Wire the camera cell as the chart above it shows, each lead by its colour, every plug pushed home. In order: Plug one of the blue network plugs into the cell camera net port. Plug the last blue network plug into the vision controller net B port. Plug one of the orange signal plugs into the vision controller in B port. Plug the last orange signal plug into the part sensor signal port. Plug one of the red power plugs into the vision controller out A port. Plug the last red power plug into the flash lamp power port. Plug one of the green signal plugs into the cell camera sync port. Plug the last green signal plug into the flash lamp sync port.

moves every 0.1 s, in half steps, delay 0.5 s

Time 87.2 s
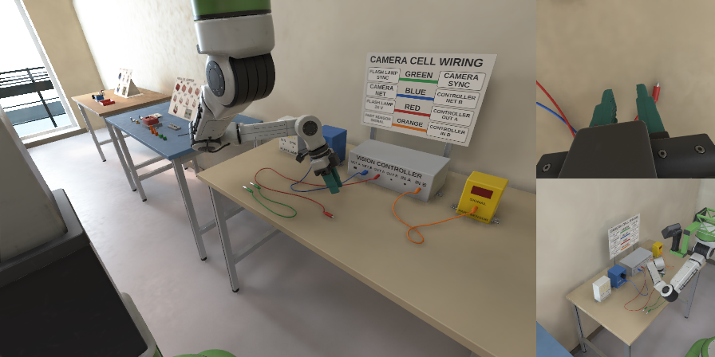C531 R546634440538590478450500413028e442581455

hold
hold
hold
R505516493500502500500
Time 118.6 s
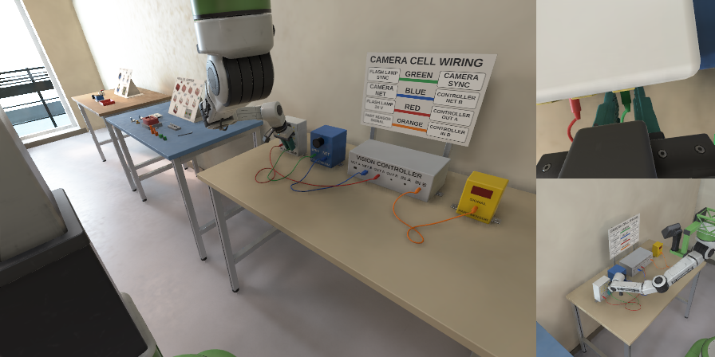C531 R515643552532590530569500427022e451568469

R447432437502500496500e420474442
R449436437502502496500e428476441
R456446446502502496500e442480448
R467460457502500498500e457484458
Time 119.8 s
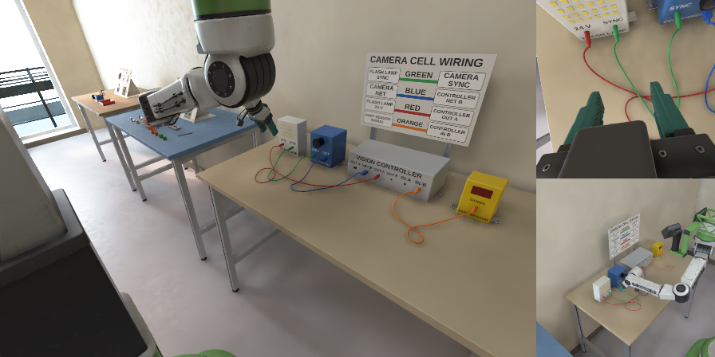C531 R492611527535587534569500428060e415554448

hold
hold
hold
hold
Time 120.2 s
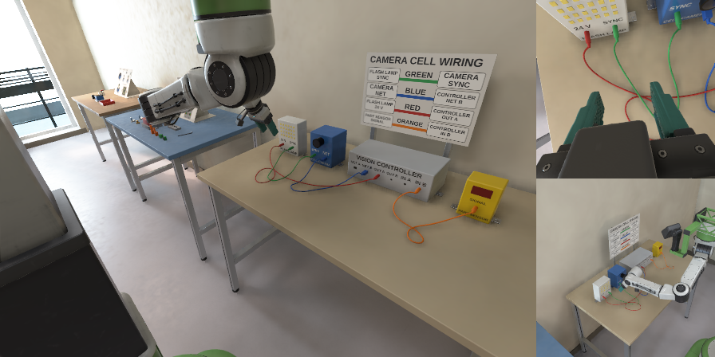C531 R492611527535587533569500428060e415554448

hold
hold
hold
hold
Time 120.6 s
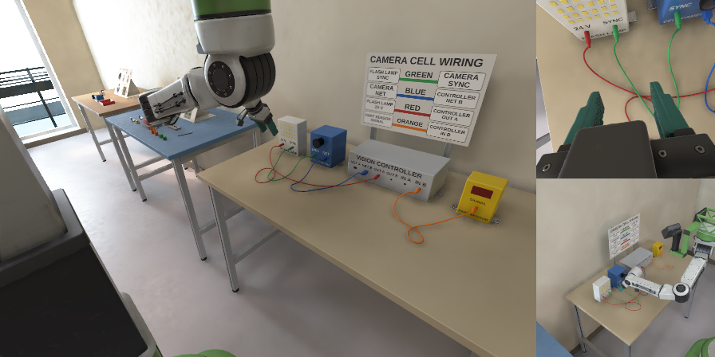C531 R492611527535588533569500428060e415554448

done
